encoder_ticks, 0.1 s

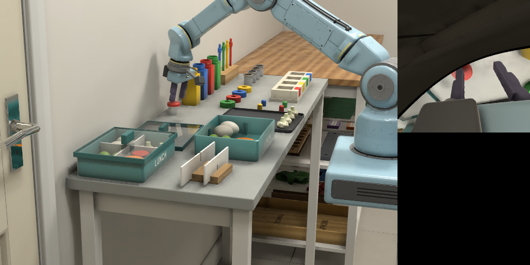R joints 18 54 -4 70 -7 53 -26, 700 -221 54, 19 -3 -98, -21 -98 -1, 50. Torso joints 520. Base. Camera 54 1686 516, 27 -92 -28, -96 -28 0
2249,2659,2004,2848,1971,2647,1755,50,520,0,0,2048

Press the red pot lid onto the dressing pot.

2250,2674,2005,2846,1976,2632,1759,50,520,0,0,2048
